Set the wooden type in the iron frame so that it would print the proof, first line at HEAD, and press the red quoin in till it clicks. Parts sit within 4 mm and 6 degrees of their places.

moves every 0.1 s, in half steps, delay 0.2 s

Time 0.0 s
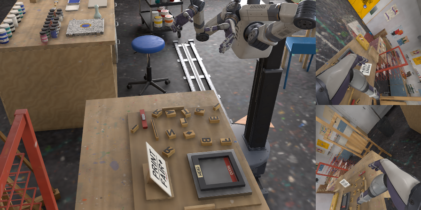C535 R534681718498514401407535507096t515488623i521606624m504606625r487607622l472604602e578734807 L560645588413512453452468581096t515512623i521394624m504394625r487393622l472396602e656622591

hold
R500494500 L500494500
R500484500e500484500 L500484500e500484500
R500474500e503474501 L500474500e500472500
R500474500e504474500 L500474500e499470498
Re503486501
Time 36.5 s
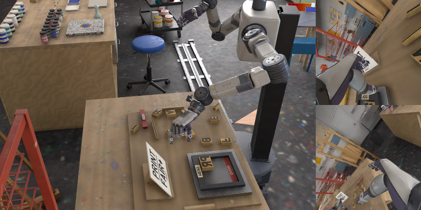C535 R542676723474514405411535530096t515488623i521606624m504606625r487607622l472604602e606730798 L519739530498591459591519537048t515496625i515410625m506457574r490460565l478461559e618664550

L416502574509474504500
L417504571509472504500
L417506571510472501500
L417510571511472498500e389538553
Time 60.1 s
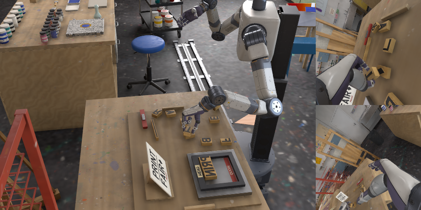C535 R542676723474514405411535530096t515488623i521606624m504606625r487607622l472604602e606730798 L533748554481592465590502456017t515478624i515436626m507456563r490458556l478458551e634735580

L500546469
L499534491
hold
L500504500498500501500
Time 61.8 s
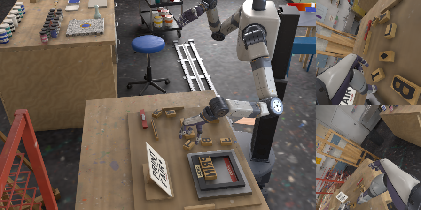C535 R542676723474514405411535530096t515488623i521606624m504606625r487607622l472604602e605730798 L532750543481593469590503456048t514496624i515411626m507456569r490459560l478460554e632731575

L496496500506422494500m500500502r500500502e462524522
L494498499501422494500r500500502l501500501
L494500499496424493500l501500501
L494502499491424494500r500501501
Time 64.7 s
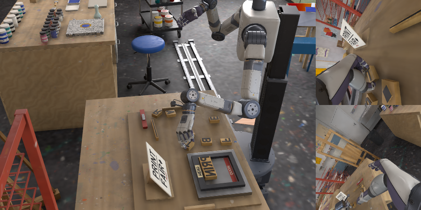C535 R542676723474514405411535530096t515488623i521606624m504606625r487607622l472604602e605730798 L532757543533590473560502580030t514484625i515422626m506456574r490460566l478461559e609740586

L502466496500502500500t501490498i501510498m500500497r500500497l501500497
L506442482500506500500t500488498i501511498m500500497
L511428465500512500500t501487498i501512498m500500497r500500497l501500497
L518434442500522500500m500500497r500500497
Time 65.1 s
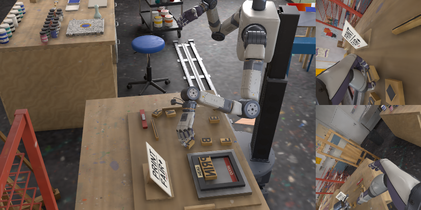C535 R542676723474514405411535530096t515488623i521606624m504606625r487607622l472604602e605730798 L532753542533590473561502579029t515483624i515423625m506456572r490460564l479461557e608740585

L527454422500530500500m500500497r500500497l501499498
L529474411500536500500m500500497r500500497l500500498
L530484408500536500500
L530492408498538501500m500500497r500499497l500500498
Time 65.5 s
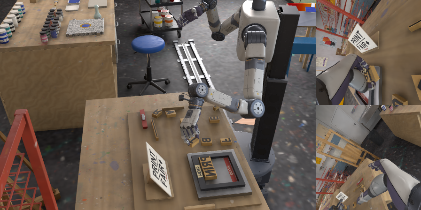C535 R542676723474514405411535530096t515488623i521606624m504606625r487607622l472604602e605730798 L536741530528590468573502569029t515483624i515423625m506456568r490460561l479460555e611735578

L531496410498536501500
L532500412500536500500m500500497
L529502411500536500500m500499498r500499499l500499499
L529506411498538501500
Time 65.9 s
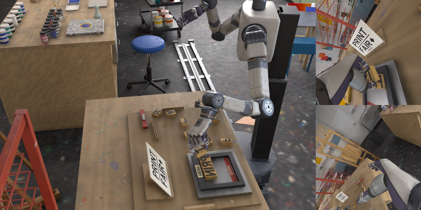C535 R542676723474514405411535530096t515488623i521606624m504606625r487607622l472604602e605730798 L542740511519590462588502548029t515483624i515423625m506456565r490459558l479460552e620731573

L529510411498538501500
L528512416498536501500t500488498m500500499r499499499l500499499
L524516426500532500500
L519520443500522500500
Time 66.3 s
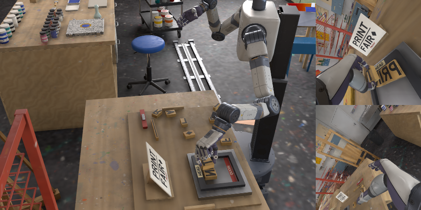C535 R542676723474514405411535530096t515488623i521606624m504606625r487607622l472604602e605730798 L548741493508590458597502524029t515483624i515423625m506455563r490459557l479459552e625725569

L512520462500514500500
L507514481
hold
hold
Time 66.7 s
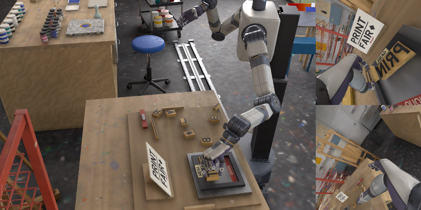C535 R542676723474514405411535530096t515488623i521606624m504606625r487607622l472604602e605730798 L551745483502591458599502510029t514483624i515423625m506455563r490458556l478459551e624720564

hold
L500506500497500499500
L500510500
L500512500
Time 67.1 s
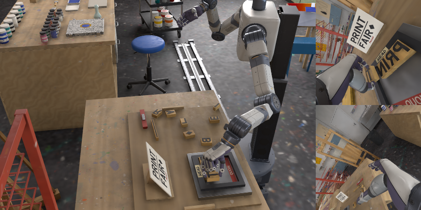C535 R542676723474514405411535530096t515488623i521606624m504606625r487607622l472604602e605730798 L551745483502590457599503510029t514483624i515423625m506455563r490458556l478459551e624720564

L498510501
L500508504
L500504507
L500502504
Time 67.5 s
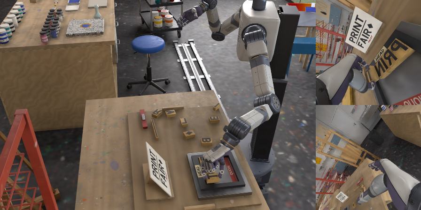C535 R542676723474514405411535530096t515488623i521606624m504606625r487607622l472604602e605730798 L551748483502590457599502510029t514483624i515423625m506455563r490458556l478459551e624720565

L499504503
L500510500
L500514500
L502514499500500504500
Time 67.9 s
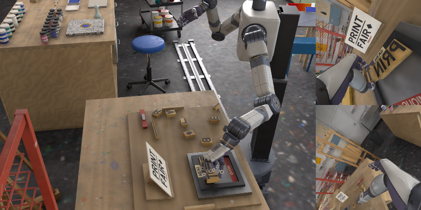C535 R542676723474514405411535530096t515488623i521606624m504606625r487607622l472604602e605730798 L551748483502590456599502510029t514483624i515423625m506455563r490458556l478459551e625721566

L503512501500500507500
L503510501500500507500
L501506502500500507500
L500504500
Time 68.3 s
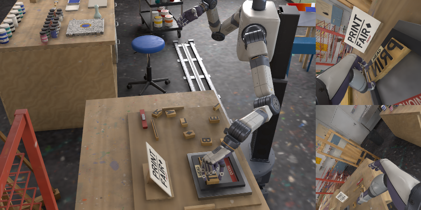C535 R542676723474514405411535530096t515488623i521606624m504606625r487607622l472604602e605730798 L552751483499590456599505510029t514483624i515423625m506455563r490458556l478459551e625723567

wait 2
L501500502
hold
Lt501494500i500506500
L498500501t500501500i500501500
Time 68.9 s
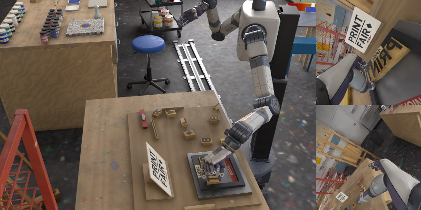C535 R542676723474514405411535530096t515488623i521606624m504606625r487607622l472604602e605730798 L552752483497590456599508510029t514483624i515423625m506455563r490458556l478459551e625724568

L498498501t500502500i500498500
L497494499t500504500i500496500
L498484501t500505500i500494500m500501503r500501502l500501501
L498470504t501504500m500501507r500503503l501503503
L487458520i500498500m500501508r500501506l501502505
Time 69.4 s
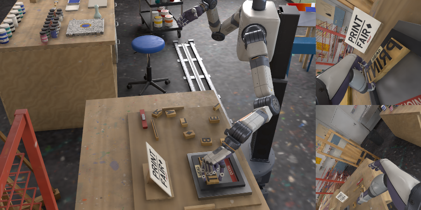C535 R542676723474514405411535530096t515488623i521606624m504606625r487607622l472604602e605730798 L551751483497590457599508510033t514486624i515421625m506455563r490458556l478459551e625724568

L470454547m500500506r500500504
L453460572500498500500m500500505r500501503l500500502
L443472590500496500500r500500502l500500502
L435482600500496500500r500500502
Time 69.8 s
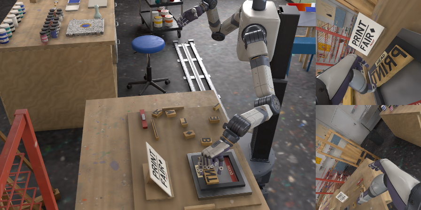C535 R542676723474514405411535530096t515488623i521606624m504606625r487607622l472604602e605730798 L549744488497590456599508510038t515489624i515416625m506457571r490460562l479461555e626723567

L433490601500496500500r500500502
L433496601502496499500r500500502l501500502
L435498600502496499500r500500502
L435498600500496500500
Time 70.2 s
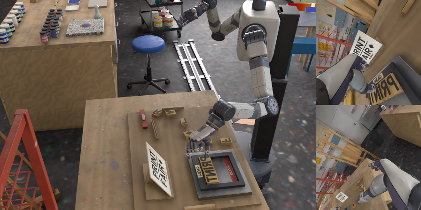C535 R542676723474514405411535530096t515488623i521606624m504606625r487607622l472604602e605730798 L536740506498590456599508513038t515490624i515416626m506457574r490460564l478461557e624727570

L436500601500494500500l500500501
L434502602
L433504601500496500500
L433506601500496500500
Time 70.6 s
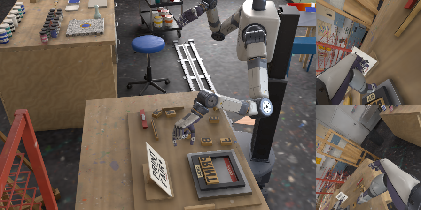C535 R542676723474514405411535530096t515488623i521606624m504606625r487607622l472604602e605730798 L523739526500590456598507516038t515490624i515416626m506457574r490460566l479461559e617730573

L435508600500496500500
L436510601502496499500
L436514601502496499500
L437516596500496500500
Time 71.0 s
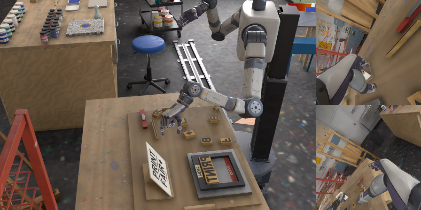C535 R542676723474514405411535530096t515488623i521606624m504606625r487607622l472604602e605730798 L509740546502590456598507519038t515490624i515416626m506457574r490460566l479461559e607732576

L442520588500496500500
L453522572500496500500
L467526553
L481520531
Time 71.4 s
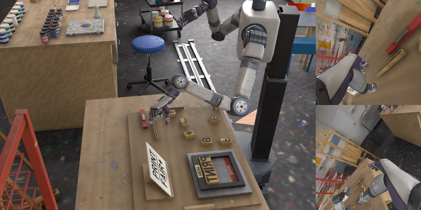C535 R542676723474514405411535530096t515488623i521606624m504606625r487607622l472604602e605730798 L497743565504590456597507522038t515490624i515416626m506457574r490460566l479461559e593734584

L493512511
hold
hold
L500500500
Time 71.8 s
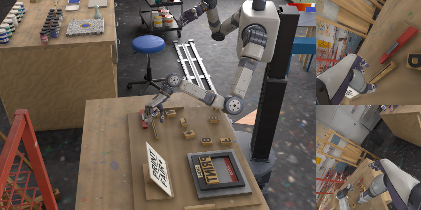C535 R542676723474514405411535530096t515488623i521606624m504606625r487607622l472604602e605730798 L492747573504590456597507523038t515490624i515416626m506457574r490460566l479461559e589736588

Lt500495500i500505500
L500504500
L500510500t500495500i500505500
L500514500t500496500i500505500
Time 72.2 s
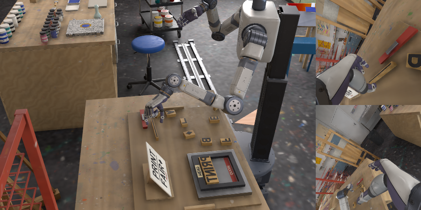C535 R542676723474514405411535530096t515488623i521606624m504606625r487607622l472604602e605730798 L492747573504590456597507523035t515488624i515419626m506457574r490460566l479461559e589736588

L500514500t500496500i500506500
L499514498i500506500
L499514498t500497500i500506500
L500514500t500496500i500506500
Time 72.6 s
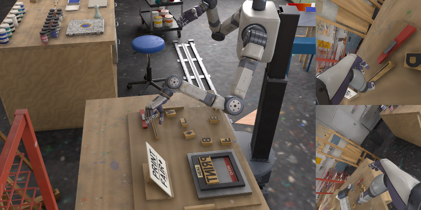C535 R542676723474514405411535530096t515488623i521606624m504606625r487607622l472604602e605730798 L492750573504590456597507523026t515482624i515425626m506457574r490460566l479461559e590737589

L500514500i500506500
L500514500t500496500i500506500
L500512500t500496500i500506500
L500514500t500496500i501507500
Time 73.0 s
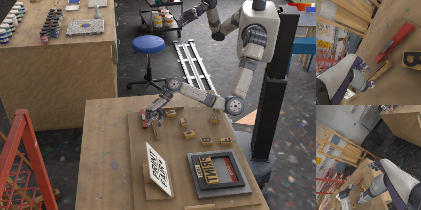C535 R542676723474514405411535530096t515488623i521606624m504606625r487607622l472604602e605730798 L492753573504590456597507523019t515479624i515432626m506457574r490460566l479461559e590737589

L500514500t500496500i501507500
L500514500t500496500i501507500
L500512500t500496500i501507500
L500510500t500496500i501507500
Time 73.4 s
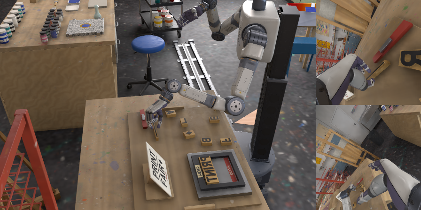C535 R542676723474514405411535530096t515488623i521606624m504606625r487607622l472604602e605730798 L492756573504590456597507523010t515474624i516440626m506457574r490460566l479461559e591738590

L500506500t500495500i501506499
L500504500t500495500i500502499
Lt500497499i500506498
Lt500493498i501510497m500500498r500499498l500499498
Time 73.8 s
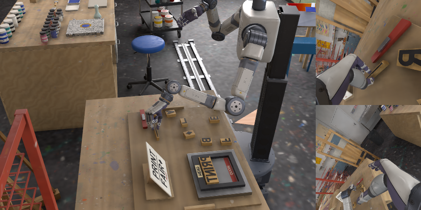C535 R542676723474514405411535530096t515488623i521606624m504606625r487607622l472604602e605730798 L492757573504590456597507523004t515470625i517446626m506457574r490460566l479461559e592739590

Lt501490497i502515495m500500497r500500497l501500497
Lt501489497i502513495m500500497r500500497l501500497
L500492500t502487496i503513495m500500497r500500497l501499497
L502476499i502513495m500500497r500500497l501500498
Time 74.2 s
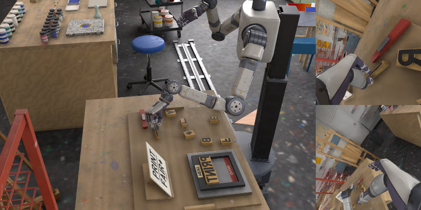C535 R542676723474514405411535530096t515488623i521606624m504606625r487607622l472604602e605730798 L492757573504590456597507523003t515470624i516448626m506457571r490460564l479461557e592739590

L507454493t502488497m500500497r500500497l500500498
L517436482m500500497r500500497l500500498
L533430465500498500500
L552438444500496500500m500500497r500499497l500499498
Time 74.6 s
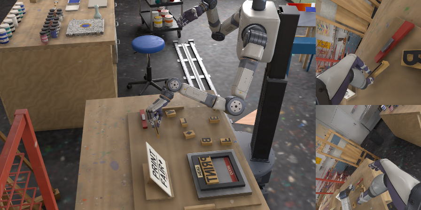C535 R542676723474514405411535530096t515488623i521606624m504606625r487607622l472604602e605730798 L493752572504590456597507523003t515470624i516448626m506457568r490460560l479461554e591738589

L567456430500494500500
L574470423500492500500
L576482422500492500500i502512496m500499498r500499499l500499499
L577488419499492498500
